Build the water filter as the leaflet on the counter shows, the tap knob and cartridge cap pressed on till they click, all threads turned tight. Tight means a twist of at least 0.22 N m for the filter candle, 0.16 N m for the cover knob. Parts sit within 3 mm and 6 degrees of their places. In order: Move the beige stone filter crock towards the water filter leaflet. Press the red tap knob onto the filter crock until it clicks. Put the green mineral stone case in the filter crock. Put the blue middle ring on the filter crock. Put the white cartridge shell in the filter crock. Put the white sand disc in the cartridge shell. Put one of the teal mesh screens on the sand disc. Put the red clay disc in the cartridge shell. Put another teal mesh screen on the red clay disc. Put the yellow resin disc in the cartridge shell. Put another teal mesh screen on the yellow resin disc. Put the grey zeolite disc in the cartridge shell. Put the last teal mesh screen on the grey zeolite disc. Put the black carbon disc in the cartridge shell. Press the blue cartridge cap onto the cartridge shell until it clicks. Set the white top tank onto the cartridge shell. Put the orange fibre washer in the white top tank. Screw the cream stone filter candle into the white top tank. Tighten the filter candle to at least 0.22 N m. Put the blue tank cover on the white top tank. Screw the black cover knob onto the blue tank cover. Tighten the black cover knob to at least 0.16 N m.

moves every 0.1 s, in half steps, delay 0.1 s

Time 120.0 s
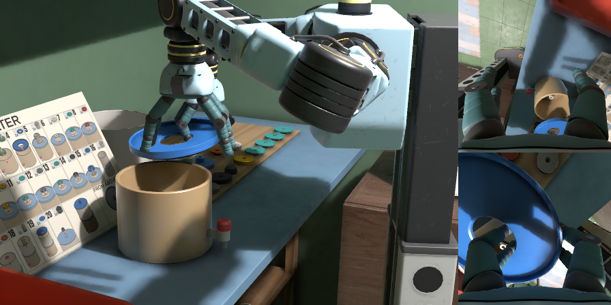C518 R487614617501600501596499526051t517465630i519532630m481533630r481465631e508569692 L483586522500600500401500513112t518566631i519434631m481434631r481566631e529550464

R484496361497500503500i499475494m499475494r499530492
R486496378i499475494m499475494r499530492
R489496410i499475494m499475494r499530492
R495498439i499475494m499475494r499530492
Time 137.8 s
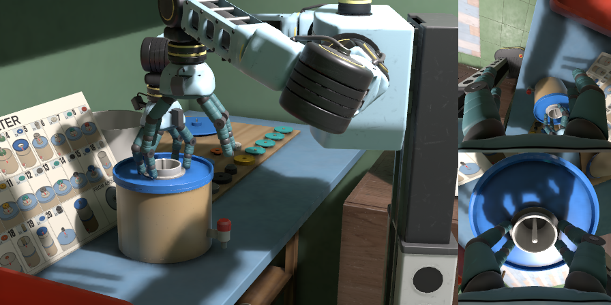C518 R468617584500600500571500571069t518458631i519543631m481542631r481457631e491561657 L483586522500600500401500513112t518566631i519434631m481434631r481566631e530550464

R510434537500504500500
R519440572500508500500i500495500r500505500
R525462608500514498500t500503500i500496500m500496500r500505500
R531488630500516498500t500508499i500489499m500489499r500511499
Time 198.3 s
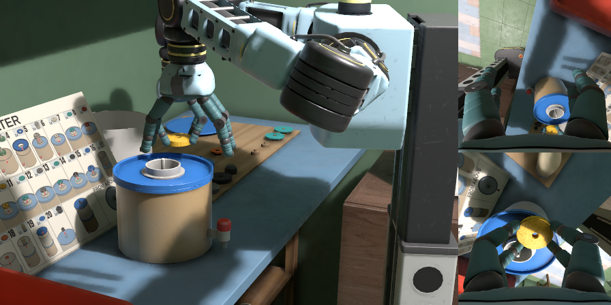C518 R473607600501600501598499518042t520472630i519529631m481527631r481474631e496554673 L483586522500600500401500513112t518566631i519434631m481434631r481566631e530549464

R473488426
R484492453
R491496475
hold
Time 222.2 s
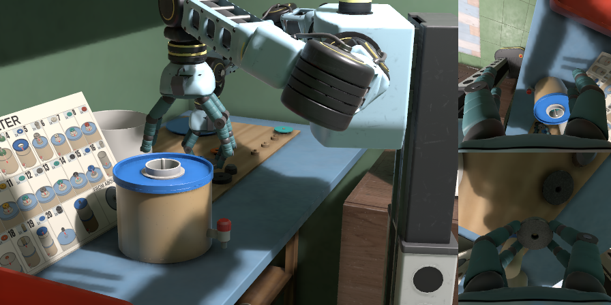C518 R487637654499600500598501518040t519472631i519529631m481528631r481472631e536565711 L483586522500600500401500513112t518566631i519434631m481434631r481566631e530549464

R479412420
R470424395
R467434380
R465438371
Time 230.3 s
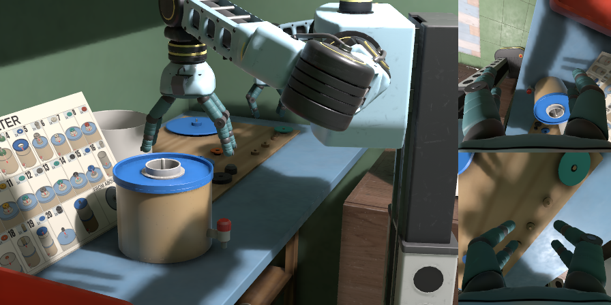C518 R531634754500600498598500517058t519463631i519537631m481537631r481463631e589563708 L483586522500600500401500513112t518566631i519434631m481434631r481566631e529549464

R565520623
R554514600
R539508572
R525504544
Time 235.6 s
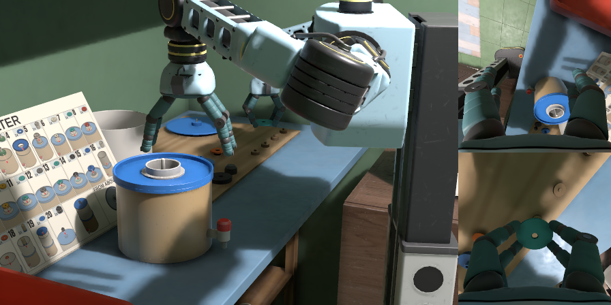C518 R524638741500600501598500518041t519472631i519529631m481528631r481473631e589559708 L483586522500600500401500513112t518566631i519434631m481434631r481566631e529549464

R436470365
R438470365
R438468365
R438470365
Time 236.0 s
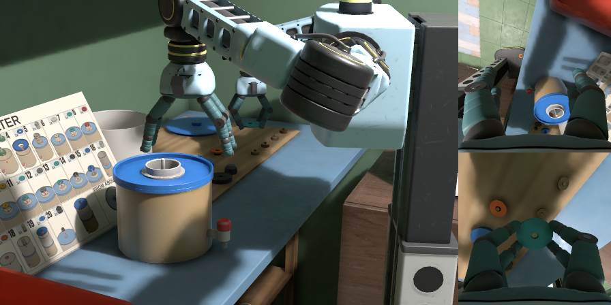C518 R514633720500600501598500518041t519472631i519529631m481528631r481473631e588559709 L483586522500600500401500513112t518566631i519434631m481434631r481566631e529549464

R438470363
R440470364e431512526
R442470362e419514523
R444468363
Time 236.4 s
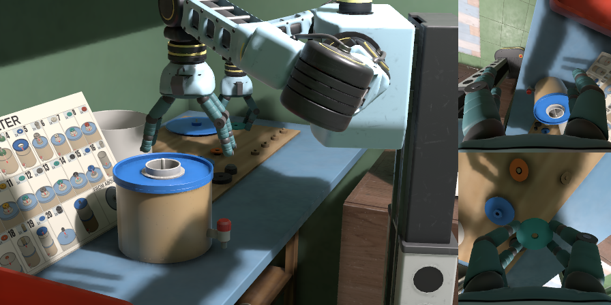C518 R504629698500600501598500517041t519472631i519529631m481528631r481473631e579559712 L483586522500600500401500513112t518566631i519434631m481434631r481566631e529549464

R447468361
R449468362
R453470361
R455470361
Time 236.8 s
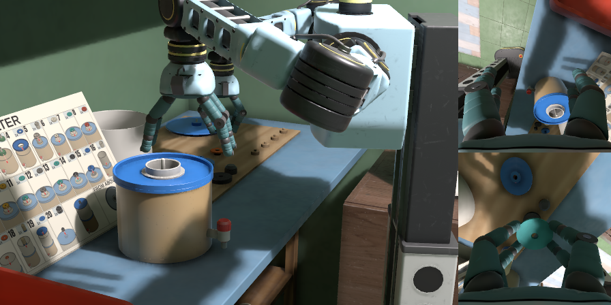C518 R495624677500600501598500517041t519472631i519529631m481528631r481473631e563561715 L483586522500600500401500513112t518566631i519434631m481434631r481566631e529550464

R457470359
R459470360e356498468
R462470358e355492453
R461470360
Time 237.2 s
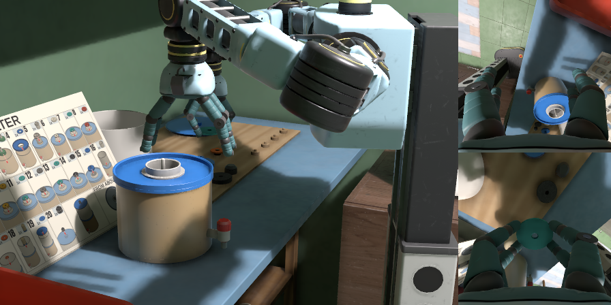C518 R488619654500600500598499517041t519472631i519529631m481528631r481473631e541562713 L483586522500600500401500513112t518566631i519434631m481434631r481566631e529550464

R461470360500500502500
R459470360e370482414 Le500498500
R459470360e380476404
R461470360
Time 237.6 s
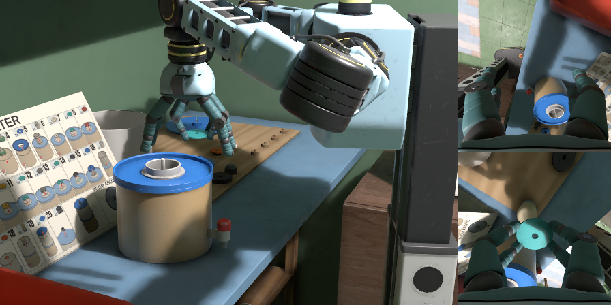C518 R481614632500600501598500518041t519472631i519529631m481528631r481473631e518560702 L483586522500600500401500513112t518566631i519434631m481434631r481566631e529550464

R461470360
R461470360
R459470360
R461472362
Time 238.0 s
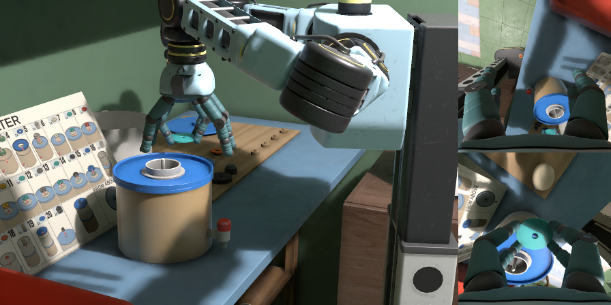C518 R475610609500600501598499518041t519472631i519529631m481528631r481473631e501557684 L483586522500600500401500513112t518566631i519434631m481434631r481566631e530550464

R465476373
R469480391
R477486421
R485490449
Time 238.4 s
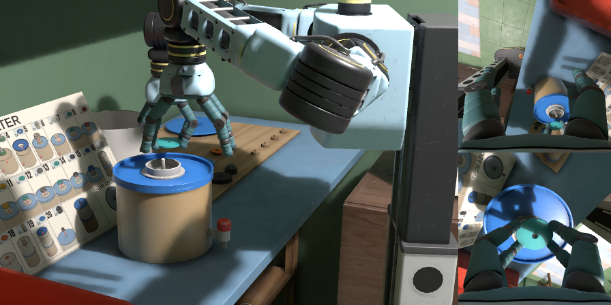C518 R469606589501600501598499518041t519472631i519529631m481528631r481473631e493555663 L483586522500600500401500513112t518566631i519434631m481434631r481566631e530550464

R491494475
hold
R498498498
hold
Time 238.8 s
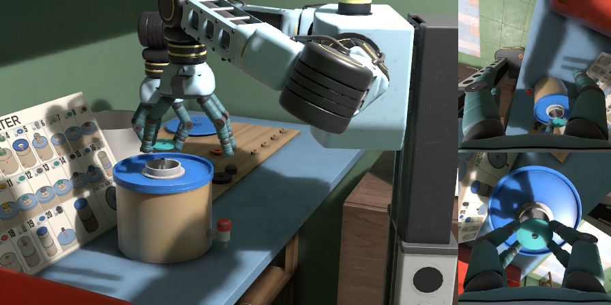C518 R467605584500600500598500518041t519472631i519529631m481528631r481473631e491554657 L483586522500600500401500513112t518566631i519434631m481434631r481566631e529550464

R502500500
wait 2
Ri501487497m501488497r501512497
hold
Ri501487497m501488497r501512497
R503500505i501487497m501488497r501512497
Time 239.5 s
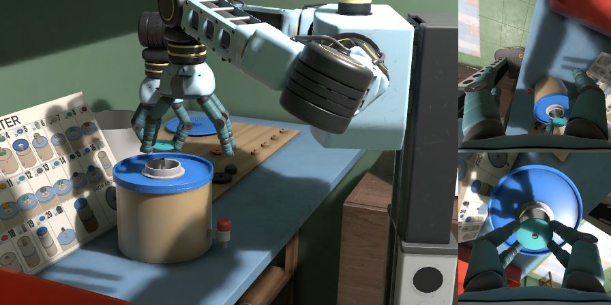C518 R467605584500600500598500518041t519472631i519529631m481528631r481473631e491554657 L483586522500600500401500513112t518566631i519434631m481434631r481566631e530550464

R503500507i501487497m501488497r501512497
Ri501487497m501488497r501512497
Ri501487497m501488497r501512497
Ri501487497m501488497r501512497
Ri501487497m501488497r501512497
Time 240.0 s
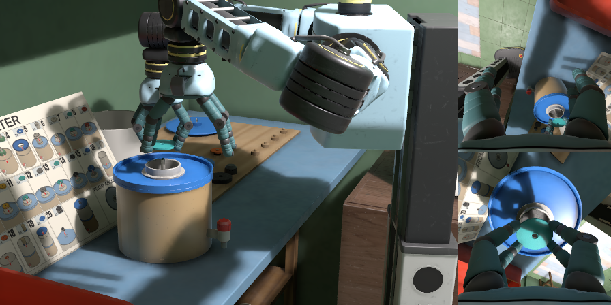C518 R467606585500600500598500518041t519472631i519529631m481528631r481473631e491554657 L483586522500600500401500513112t518566631i519434631m481434631r481566631e530550464

Ri501487497m501488497r501512497
R504506501i501487497m501488497r501512497
R504526501i501487497m501488497r501512497
R504542501i502487497m502488497r502512497
R504546501i502487497m502488497r502512497
R504536501t499505499i501492498m501492498r501507498
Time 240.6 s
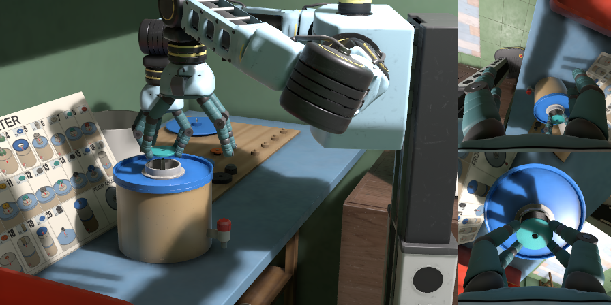C518 R467610584500600500598500518041t519472631i519529631m481528631r481473631e491556657 L483586522500600500401500513112t518566631i519434631m481434631r481566631e530550464

Rt500501500i500499500m500499500r500501500
R502510502t500498500i500502500m500502500r500498500
Rt500496500i500504500m500504500r500496500
Rt500496500i500504500m500504500r500496500
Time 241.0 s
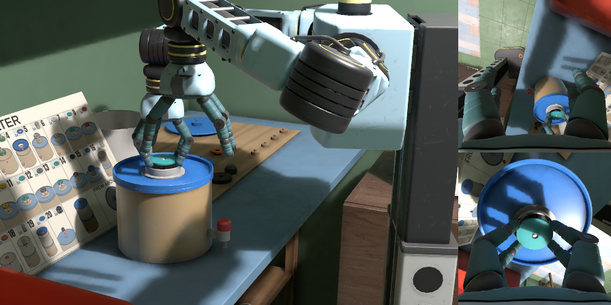C518 R468613584500600500598500518044t519470631i519531631m481530631r481471631e491558657 L483586522500600500401500513112t518566631i519434631m481434631r481566631e530550464

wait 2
R503498503
Rm500501500r500499500
Rt500499500r500498500
Rm500501500
hold
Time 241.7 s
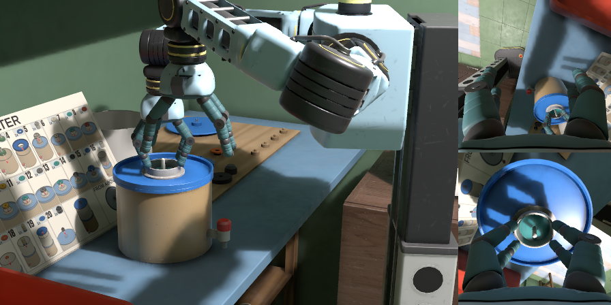C518 R468614584500600500598500518052t519466631i519534631m481533631r481466631e491558657 L483586522500600500401500513112t518566631i519434631m481434631r481566631e530550464

hold
R504476509t500497500i500503500m500504500r500497500
R509456525
R522456560
R534474598
R542496626
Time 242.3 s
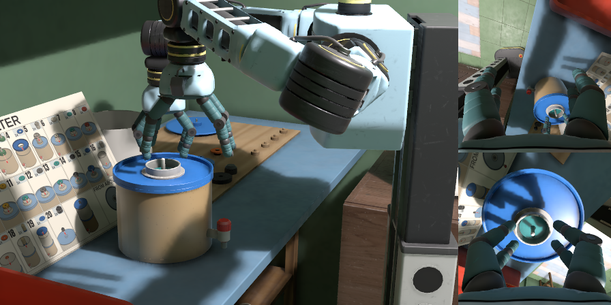C518 R468609587500600500598500517056t519464631i519536631m481536631r481464631e492556661 L483586522500600501401500513112t518566631i519434631m481434631r481566631e530550464

R547512639
R546524641
R549534640e578512620
R548544636
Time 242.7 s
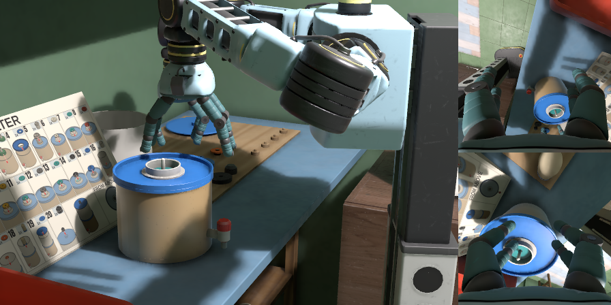C518 R475609608499600499598501518057t519464631i519536631m481537631r481464631e499557681 L483586522500600501401500513112t518566631i519434631m481434631r481566631e530550464

R546550633
R546558633
R545562631
R545566631
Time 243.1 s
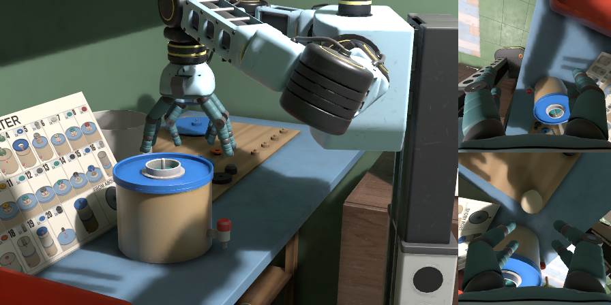C518 R481617629499600499598501518057t519464631i519537631m481537631r481464631e514560699 L483586522500600501401500513112t518566631i519434631m481434631r481566631e530550464

R545566629500500498500
R546566627
R544566624
R541562620
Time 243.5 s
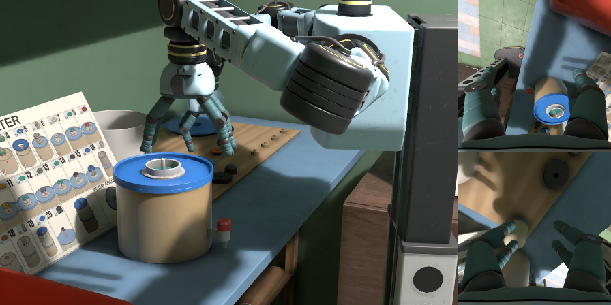C518 R488628650500600499598500518057t519464631i519537631m481537631r481464631e535564710 L483586522500600501401500513112t518566631i519434631m481434631r481566631e530550464

R539556611
R532544587
R523530561
R513518534
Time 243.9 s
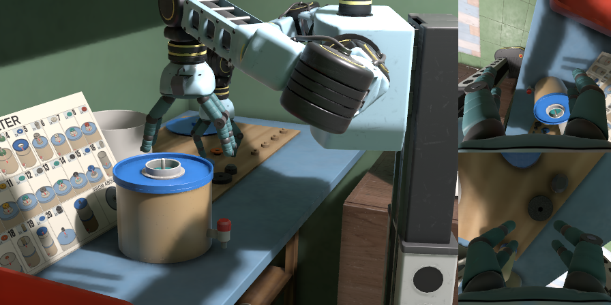C518 R494637668500600499598500517057t519464631i519537631m481537631r481464631e552564715 L483586522500600500401500513112t518566631i519434631m481434631r481566631e529550464

R506508518
hold
R503500503
hold
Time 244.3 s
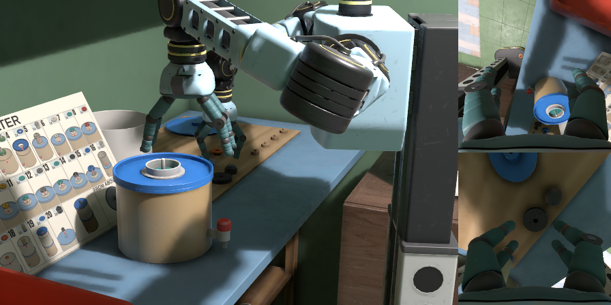C518 R495639673500600500598500517057t519464631i519537631m481537631r481464631e556564715 L483586522500600500401500513112t518566631i519434631m481434631r481566631e529550464

hold
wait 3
R500500498
R501500496
hold
